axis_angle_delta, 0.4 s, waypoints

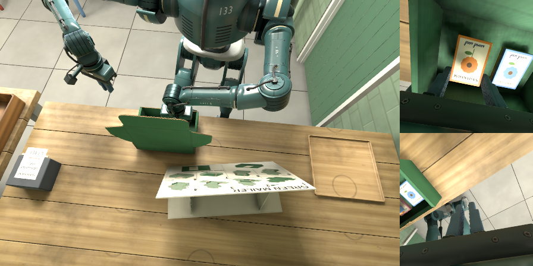R 375 -305 172, 0 0 -100, -17 -98 0, 12. L 396 -32 51, 0 1 -100, 18 -98 -1, 57. Base. Camera 745 136 829, -39 -9 -91, -26 97 2

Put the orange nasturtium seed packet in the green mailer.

right position: 0.0 0.0 0.0; rotation: 0.47 0.06 0.88 0.3
left position: 0.0 0.1 -2.3; rotation: -0.50 0.28 0.82 0.6; gripper: 7.0
base: 0.0 0.0 0.0
